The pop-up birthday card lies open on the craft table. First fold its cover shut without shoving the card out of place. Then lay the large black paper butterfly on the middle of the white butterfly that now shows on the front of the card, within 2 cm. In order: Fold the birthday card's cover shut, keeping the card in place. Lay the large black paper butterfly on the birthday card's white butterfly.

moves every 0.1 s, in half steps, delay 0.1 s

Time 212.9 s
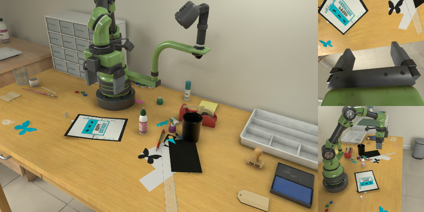C531 R459590422500600500586500448094

hold
R487512505500496500500
R468530515500492500500
R445552524500486500500
R430570531500480500500
R422584534500476500500
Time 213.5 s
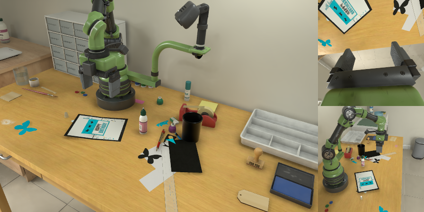C531 R452597425500600500589500454094

R420594536500476500500
R422598534500474500500
R424602534500474500500
R428604533500474502500
R432608531500474502500
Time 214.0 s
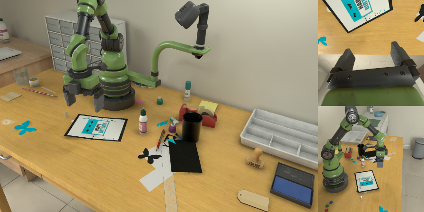C531 R437616432501600500596499470094

R437610527500474502500
R441612526500474500500
R449604523500478500500
R460590520500482500500
R470568513500488502500
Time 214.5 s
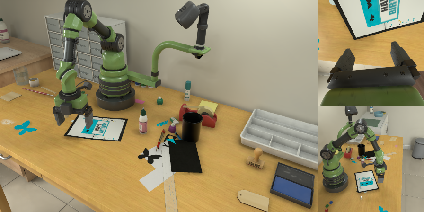C531 R425638437501600500599499487094

R481546508500492502500
R489526505
hold
R498504500500498500500
hold
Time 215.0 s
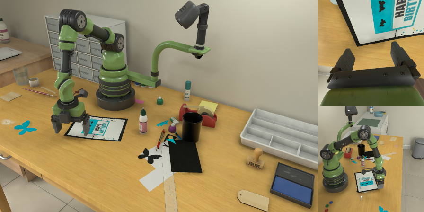C531 R423644438500600500600500490094

hold
hold
R500504500
R502518500
R502532500500500498500
R504538500498500496500
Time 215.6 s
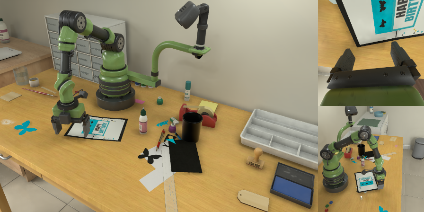C531 R423646438500600500600500491094

R504534498499500494500
R508522499
R514512499
R514506499500500502500
R512506499501500508500
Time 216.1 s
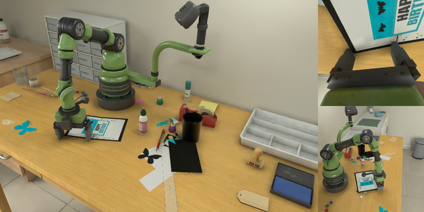C531 R425651438502600500600498491094

R508506499501500510500
R508506499503500512496
R506500501502500518500
R504496500503500524500
R504492500503500532500
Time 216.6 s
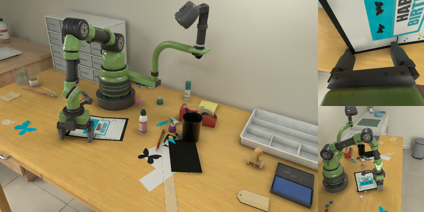C531 R426650438493600501599507491092

R502488500504500541500
R502484498505500547500
R504482496504498553500
R507480495504498555500
R509480495502498557500
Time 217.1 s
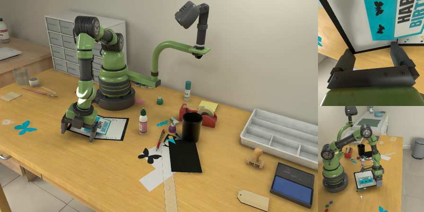C531 R428646438466594504593535492092

R509482495502500555500
R510484497502500555500
R512484497504500555500
R514486497504500555500
R516486498504500555500
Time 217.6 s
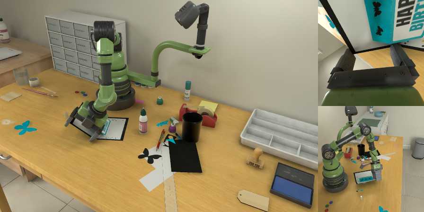C531 R430642438435576506575565494091

R518488498504500555500
R518490498502502553500
R520492498502502553500
R520494498502500553500
R522496498504500553500
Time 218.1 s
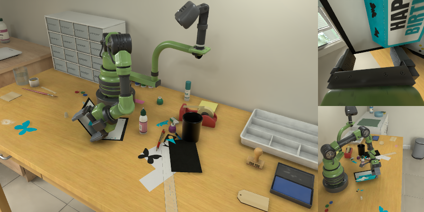C531 R434638437412548508547588496091

R524498499503500549500
R526498499503502530500
R530496499499500508500
R536496498499500486500
R543496496497500472500
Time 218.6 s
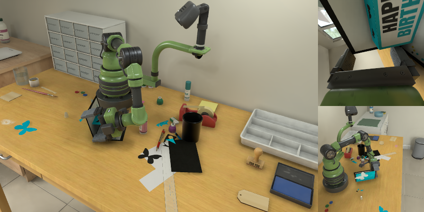C531 R439636437405531508531595497091

R547496495496500459500
R551496493495500453500
R553498494495500449500
R555498494496500447500
R553498496496500445500
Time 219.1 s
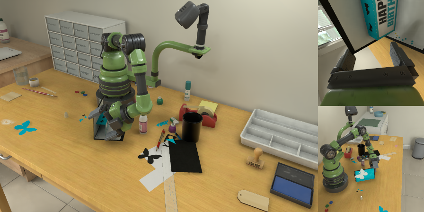C531 R450636436420560507560580495090

R553500496496500445495
R549500497494500445500
R545500497494500447492
R539500496496500447500
R535502496496500447492
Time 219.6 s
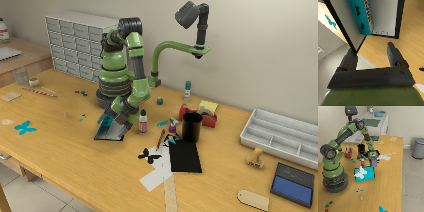C531 R459636435445583505583556493077

R533504495496500447500
R533506495496500447493
R532508497496500447500
R530510497495500449500
R521506496496500463500
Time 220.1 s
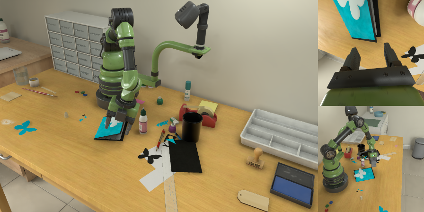C531 R465637434478598502597522492062

R510504497
hold
R502500500
hold
hold
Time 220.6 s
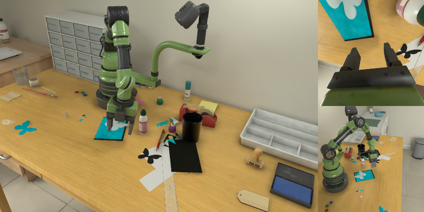C531 R467637434487599501599513491062

R509500495500482498500
R517500490502464496500
R530500481503446492500
R537502478505436492500
R543502472503430490500
R546502469503428490500
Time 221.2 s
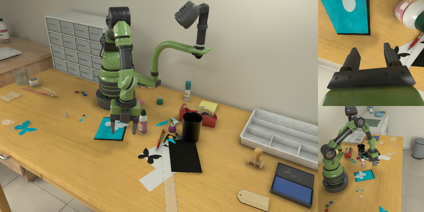C531 R471638431490600500597510520062

R550502465503428490500
R552502463505428490500
R554504462505426492500
R554508462503428492500
R550520463503440492500
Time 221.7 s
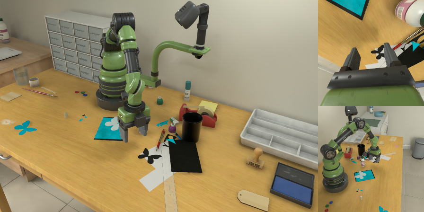C531 R482638423497600499573503568062

R540532468503454494500
R529534475500472496500
R518526484
R511516491500494498500
hold
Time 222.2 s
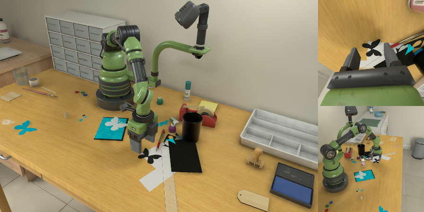C531 R488644419500600500557500582062

R502502498
hold
hold
R498520504
R495538506
R495544506
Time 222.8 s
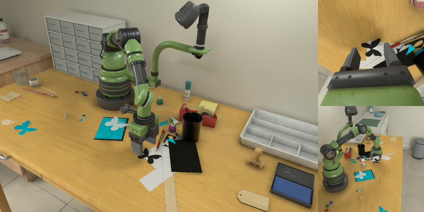C531 R488645419500600500557500582062

R500536502
R513520493
R524510484
R526504483
R524502484
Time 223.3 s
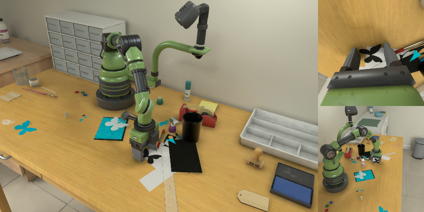C531 R490651418500600500557500582062

R515500490
hold
R502502498
R500504500
R500504500
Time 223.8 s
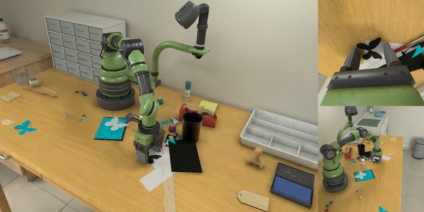C531 R492651416500600500557500582062

hold
hold
R500502500498500500495
hold
hold
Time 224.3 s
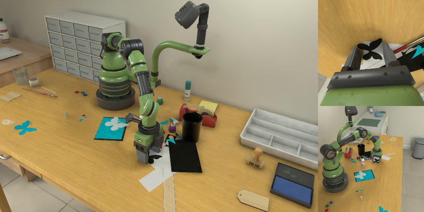C531 R492651416500600500557500582057

hold
hold
R500502500500500500496
hold
R500502498500500500494
hold
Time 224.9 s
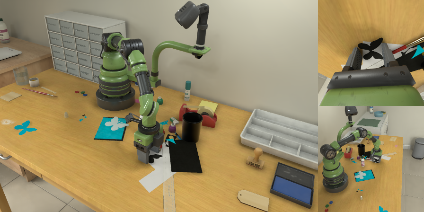C531 R492651416501600500557500582047

hold
hold
R500502500500500500497
hold
R500500502
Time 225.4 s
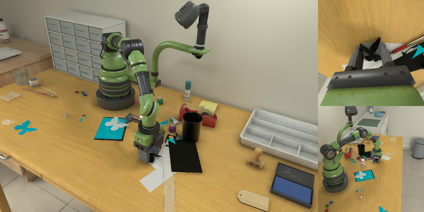C531 R492651416501600500557500582045

R500496502
R500486502
R500468500
R500454500
R500452500
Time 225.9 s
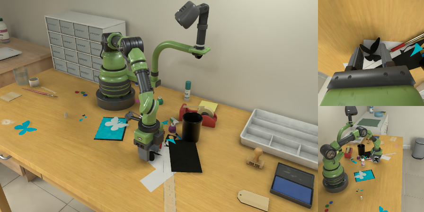C531 R492646416501600500557500582044

R500462500
R500476500
hold
hold
hold
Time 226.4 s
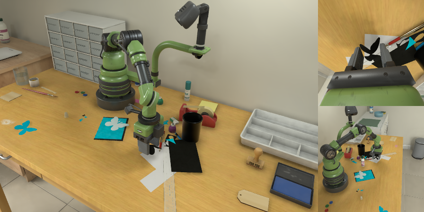C531 R492642416501600500557500582044

hold
R477488510500502500500
R453474523500506500500
R426462538500508500500
R410458549500510500500
R397464558500512502500
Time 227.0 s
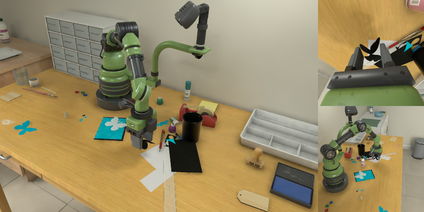C531 R483638421501600500560500580044

R395474565500514502500
R399490576502514502500
R408504587502514500500
R423518600502514500500
R438528610500514500500
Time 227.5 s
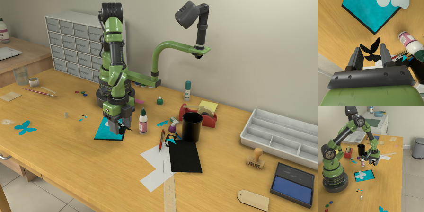C531 R464635436501600500567500574044

R456538616500512502500
R468546613500510502500
R479550600
R488548579502504500500
R494544556
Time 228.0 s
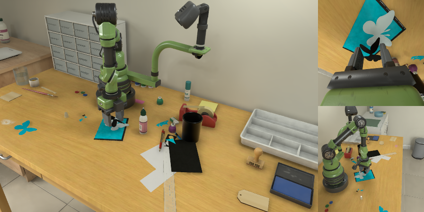C531 R457644457500600499572500570044

R496540534
R498530518
R499522508
hold
hold
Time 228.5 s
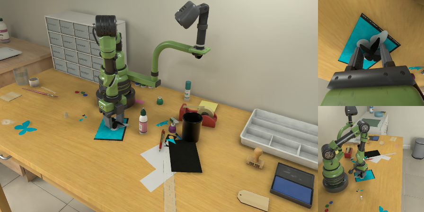C531 R457650461500600500572500569044

R500502500
hold
hold
R500500500500500500508
hold
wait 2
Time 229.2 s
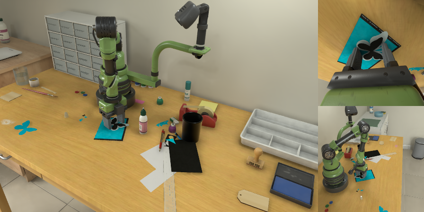C531 R457650461500600500572500569052

R500500500500500500511
hold
hold
hold
R500494500
R500482500
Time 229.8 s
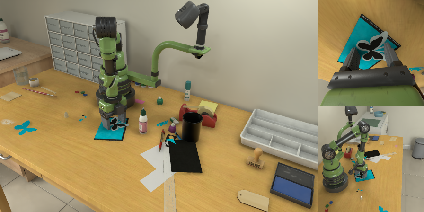C531 R457650461500600500572500569063

R500462484
R503436456
R506422426
R510416407
R511424401
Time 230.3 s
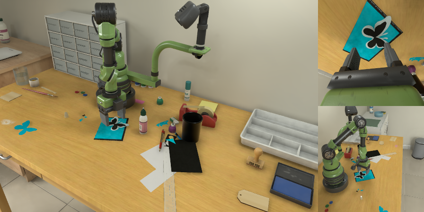C531 R458639452500600500572500569063

R510438407
R508456428
R505476456
hold
hold
